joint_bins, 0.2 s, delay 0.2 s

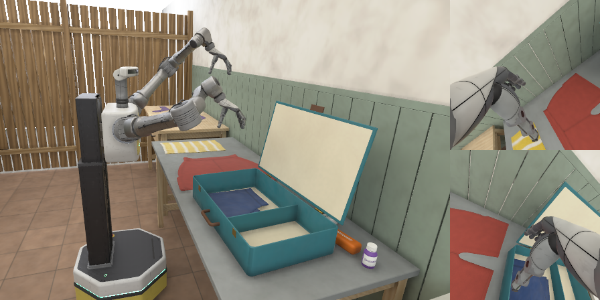R joints 94 76 -63 125 79 -91 80, 601 -239 343, 0 0 -100, 99 -17 0, 104, tips 9 -10 133, 25 112 135, 6 113 135, -11 113 131. L joints 128 54 -72 81 96 -98 56, 632 127 594, 0 0 -100, -100 0 0, 104, tips 9 10 133, 25 -112 135, 6 -113 135, -11 -113 131. Torso joints 604. Base. Camera 137 -1671 685, 28 91 -30, 96 -28 5

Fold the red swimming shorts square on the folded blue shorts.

128 129 128 128 128 128 128 255 128 128 128 128 128 128 128 128 128 128 128 128 128 128 128 128 128 128 128 255 128 128 128 128 128 128 128 128 128 128 128 128 128 139 146 133
